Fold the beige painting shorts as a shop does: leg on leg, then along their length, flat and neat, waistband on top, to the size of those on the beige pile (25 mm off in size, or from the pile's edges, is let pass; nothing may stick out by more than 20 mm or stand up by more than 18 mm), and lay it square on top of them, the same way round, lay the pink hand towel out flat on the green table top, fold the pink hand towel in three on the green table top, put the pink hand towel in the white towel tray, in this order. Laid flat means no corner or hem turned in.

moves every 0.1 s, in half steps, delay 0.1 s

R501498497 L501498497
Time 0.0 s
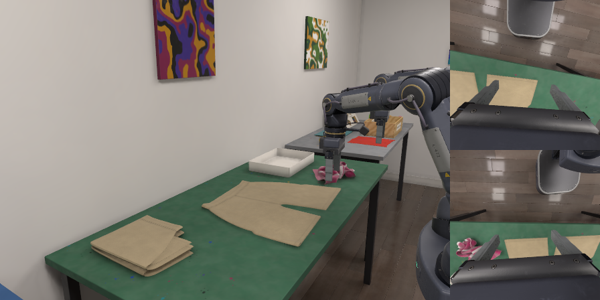C514 R657580600500600500453500412110e710514542 L587591524500600500452500412110e616518453

R501494497 L501494497
R501482497e500484500 L501482497e500484500
R501466497e500466500 L501466497e500466500
R501452497e500456500 L501454497e500456500
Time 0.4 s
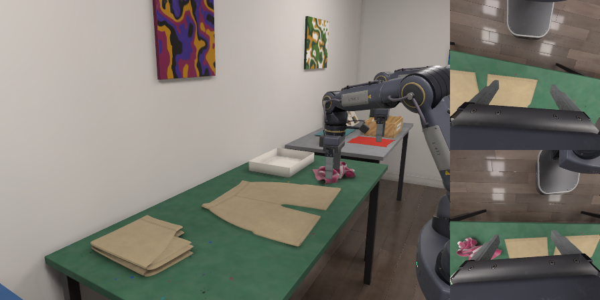C514 R657577600500600500452500412110e710513542 L587588524500600500452500412110e616517453

R501444497e500456500 L500446496e500456500
R501450497e500458500 L501450497e500458500
R501456497e500458500 L501456497e500458500
R501458497e500458500 L501458497e500458500
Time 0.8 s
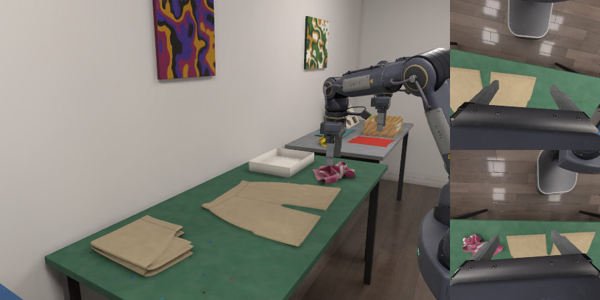C514 R657568600500600500453500412110e710503542 L587579524500600500452500412110e616507452

R500456496e500458500 L501456497e500458500
R500456496e500458500 L501456497e500458500
R501462497e498458501 L501462497e498460501
R501472497e498460501 L501474497e496462502
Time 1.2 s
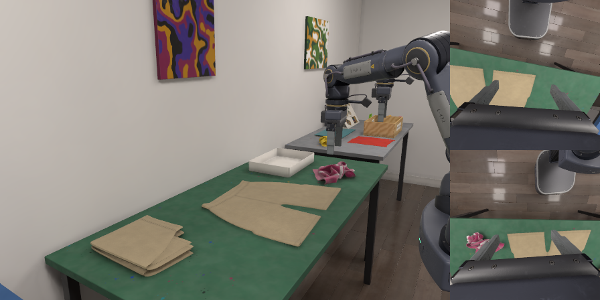C514 R657557600500600500453500412110e710494542 L587568524500600500452500412110e616498452

L500488496e499478503
hold
L501498497
hold
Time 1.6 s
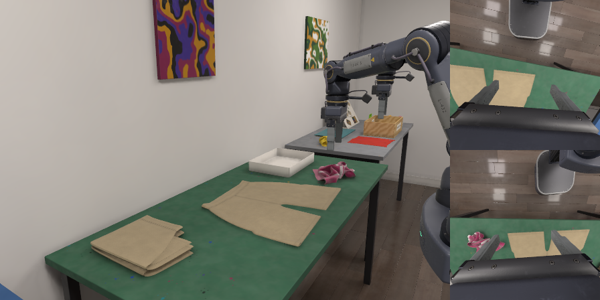C514 R657555600500600500453500412110e709489542 L587566524500600500452500412110e616493453

hold
hold
B500497502
B500491505
B500485508
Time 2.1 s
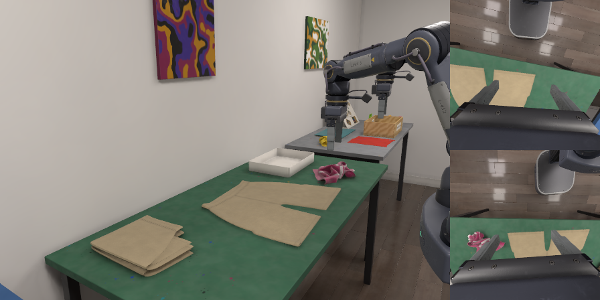C514 R657555600500600500453500412110e710489543 L587566524500600500453500412110e616493453

B499478512
B499472515
B499466519
B500462521
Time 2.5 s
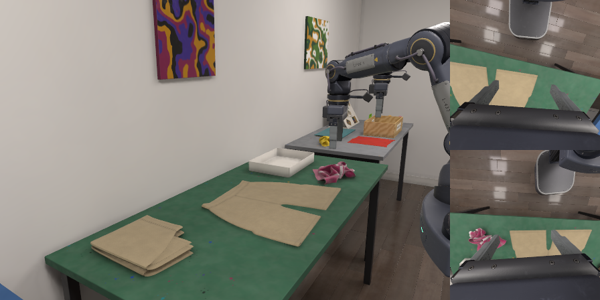C514 R657555608500600500456500410110e711489551 L590566529500600500456500410110e621493458

B500455525
B500451527
B499447529
B499443531
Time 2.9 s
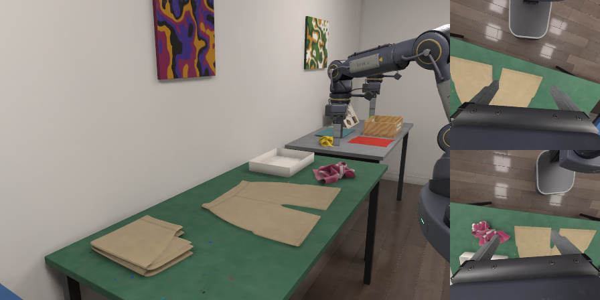C514 R655555624500600500463500407110e714489570 L595566540500600500463500407110e631493471

B500438535
B500435536
B500433536
B500429539
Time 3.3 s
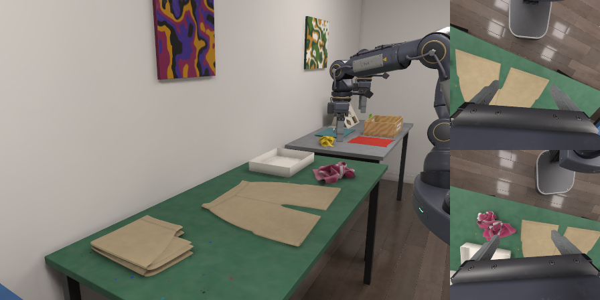C514 R652555644500600500473500404110e716489596 L600566554500600500473500404110e643493489

B500428540
B500428540
B500427540
B500428540
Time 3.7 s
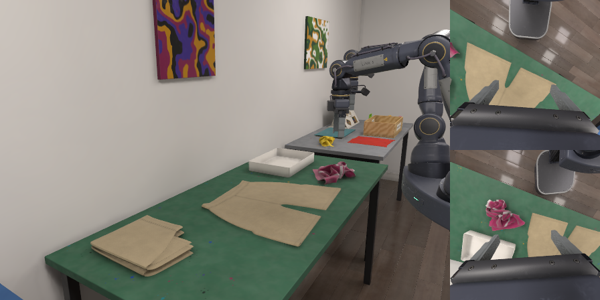C514 R645555667500600500485500401110e714489627 L605566572500600500485500401110e655493512

B500427541
B501428540
B500430539
B500433537
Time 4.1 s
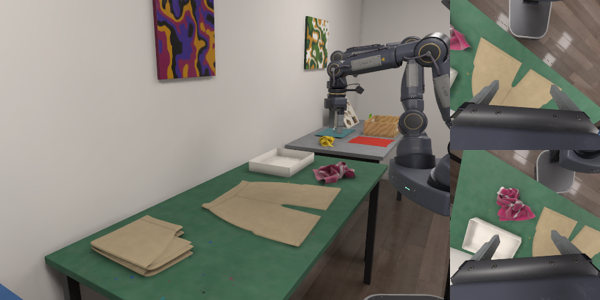C514 R635555690500600500497500400110e709489658 L607566590500600500497500400110e664493536

B500433537
B500437535
B500441532
B500446529
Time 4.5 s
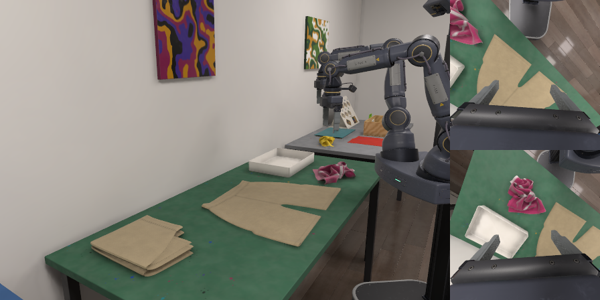C514 R624555708500600500508500400110e701489685 L607566606500600500508500400110e670493559

B499450527
B499456525
B499460523
B500466519
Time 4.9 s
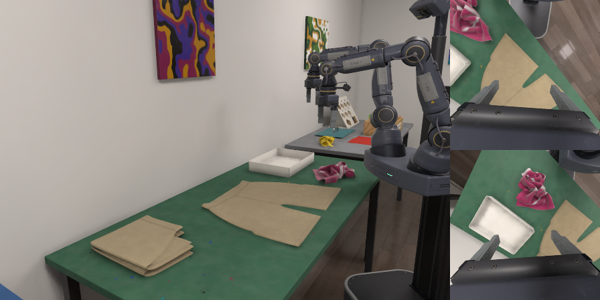C514 R615555721500600500516500401110e693489705 L606566618500600500516500401110e672493577

B500472515
B500479512
B499485508
B499491505
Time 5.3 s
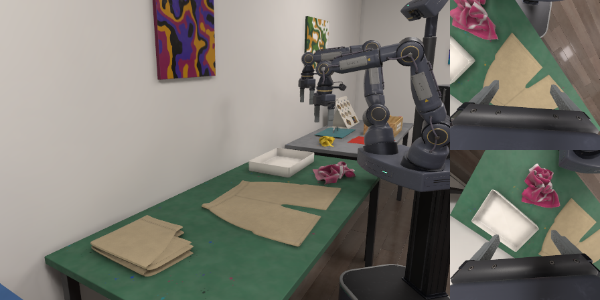C514 R609555728500600500520500402110e687489716 L605566624500600500520500402110e673493587

hold
hold
R500498496
R488502492501502502500 L506502504500502500500
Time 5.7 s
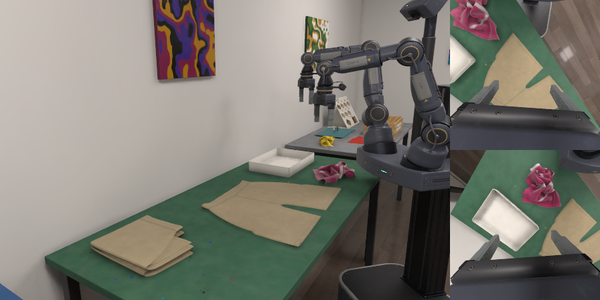C514 R609555728500600500521500402110e686489718 L605566625500600500521500402110e673493589

R475508487501504502494 L511506511500504500494
R457516477500506504500 L515512515500508500500
R442522466501508506489 L519518518500510500489
R428528459501512506500 L521524524500512500500
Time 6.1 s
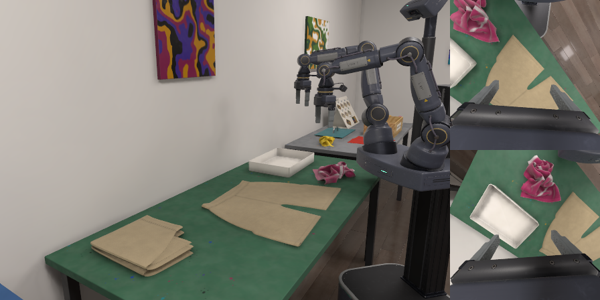C514 R603557725499600500518500402110e682489719 L606568627500600500518500402110e673492590

R423532457501514508485 L524528525500514500484
R422538455501514508500 L524532527501514502500
R425538458499512509494 L524534525501514502494
R425542458499512509500 L524536525500514500500
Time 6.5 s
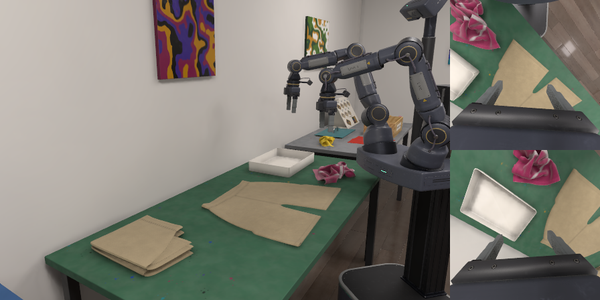C514 R584566715493600501508502400088e668492719 L611575633500600500507500400089e674492591

R431542460501512508495 L522538521500514500495
R432546459501514508500 L521540519502514499500
R433548461499514509495 L521542519502514499495
R436550462499512509500 L519544520500514500500
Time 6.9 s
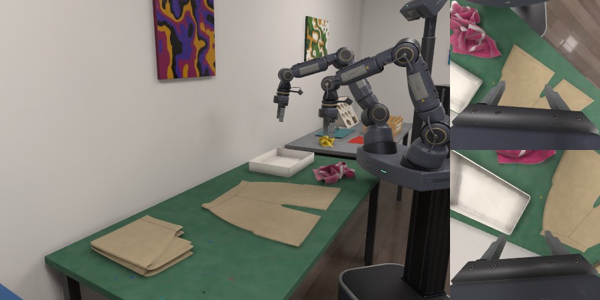C514 R570574708489599502499502400083e653497716 L615583638500600500497500400083e672493593

R439550465502512510494 L519546520500514500494
R441552464502514510500 L519548518500514500500
R445552467501512508495 L517548514500514500495
R446556466501512508500 L517550514501514502500
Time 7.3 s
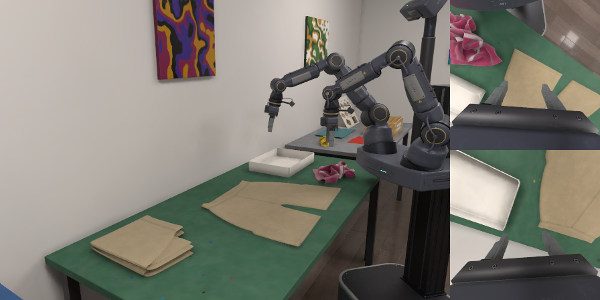C514 R555588699482598505487502401067e640503711 L619595643500600500485500401067e669495597

R449558467501512508495 L516550513501512502495
R452558469499512509500 L516552513500512500500
R452560470499514509494 L516554513500514500494
R455560471501514508500 L514554512500514500500
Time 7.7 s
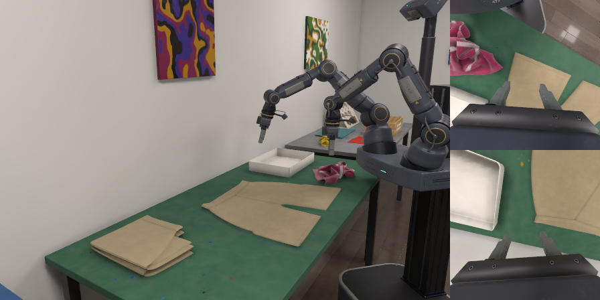C514 R543601692477597507478501402056e628512705 L622606646500600500476500403057e665498601

R460560472501512508495 L513554510502514499495
R461562471501512508500 L513556510503514501500
R462564473501512508500 L512558508501514502500
R464566472501512508500 L513560505500512500500
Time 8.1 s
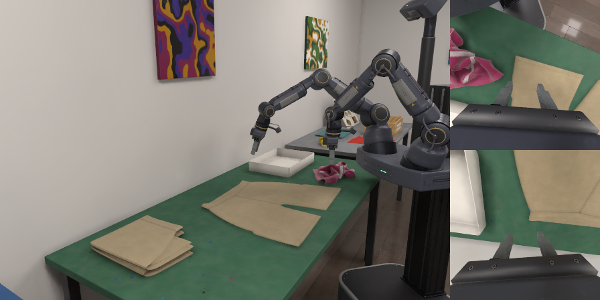C514 R533615686473596510468501405051e619522697 L624619648500600500465500406051e659502606

R466568476501510506496 L511562506500512500496
R468574477501508506500 L511568504500510500500
R474578481502508504500 L511570504500510500500
R480572483502506504500 L508566503501508502500
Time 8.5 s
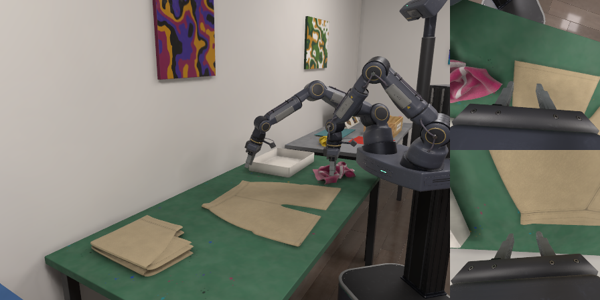C514 R526631681470595513462500408047e611535690 L626633650501600500458500409047e653509612

R483564486502506504500 L508558503501506502500
R489548489 L507544501500506500500
R492534492501504502497 L504530500500504500497
R498516494501502502497 L502516499
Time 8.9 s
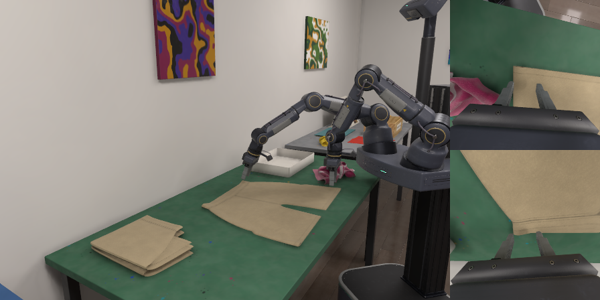C514 R522644678469594515458500409047e607549685 L627645650500600500453500412047e649517618

R501504497 L502504499500500500497
L502498499500500500497
hold
R504498498500500500497 L501498497501500502497
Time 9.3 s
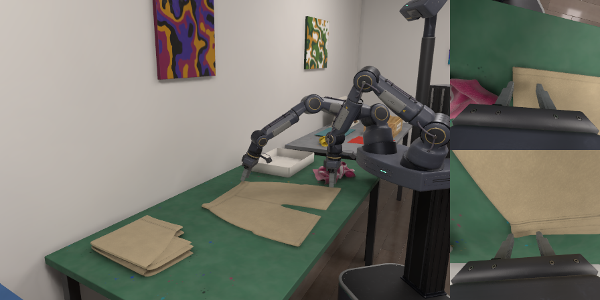C514 R522646678469594515458500409047e607551684 L627646650500600500453500412047e648519619

R504498498500500500497 L501498497501500502497
hold
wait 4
R504494498 L504498498
hold
